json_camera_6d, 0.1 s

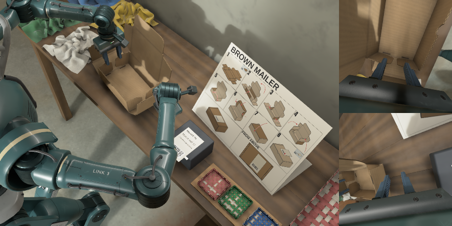R -12 -21 1256, -5 18 98, 54 83 -12, 31. L -222 -215 1409, 2 57 82, -80 51 -33, 46. Base. Camera 1094, 0 -58 -81
{"right": {"position": [-0.012, -0.021, 1.256], "rotation": [0.837, -0.529, 0.136, 0.545, 0.829, -0.125], "gripper": 0.031}, "left": {"position": [-0.222, -0.215, 1.409], "rotation": [0.606, 0.648, -0.461, -0.795, 0.508, -0.332], "gripper": 0.046}, "base": [0.000, 0.000, 0.000]}

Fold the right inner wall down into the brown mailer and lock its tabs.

{"right": {"position": [-0.026, -0.043, 1.266], "rotation": [0.848, -0.513, 0.135, 0.523, 0.851, -0.043], "gripper": 0.047}, "left": {"position": [-0.224, -0.204, 1.421], "rotation": [0.608, 0.644, -0.465, -0.794, 0.498, -0.349], "gripper": 0.048}, "base": [0.000, 0.000, 0.000]}
